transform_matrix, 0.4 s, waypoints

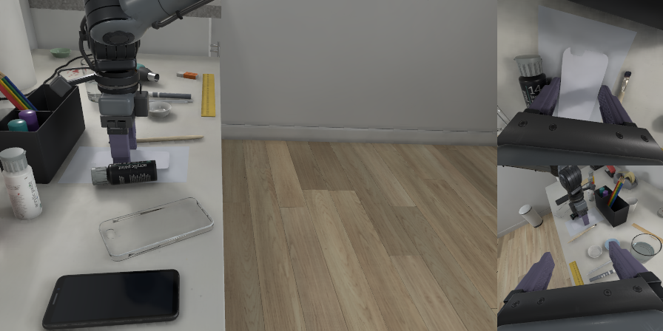R 446 -107 253, 14 84 -53, 96 -24 -12, 94. L 521 235 18, 0 0 -100, 6 -100 0, 67. Base. Camera 364 861 374, -9 -85 -51, -100 7 7
right matrix: 0.225 0.964 0.140 0.446 0.496 -0.236 0.836 -0.107 0.839 -0.118 -0.531 0.253; gripper: 0.094
left matrix: 0.998 0.055 0.004 0.521 0.055 -0.998 0.000 0.235 0.004 0.000 -1.000 0.018; gripper: 0.067
base: 0.000 0.000 0.000

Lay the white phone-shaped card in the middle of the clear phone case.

left matrix: 0.998 0.055 0.004 0.520 0.055 -0.998 0.000 0.235 0.004 0.000 -1.000 0.049; gripper: 0.064
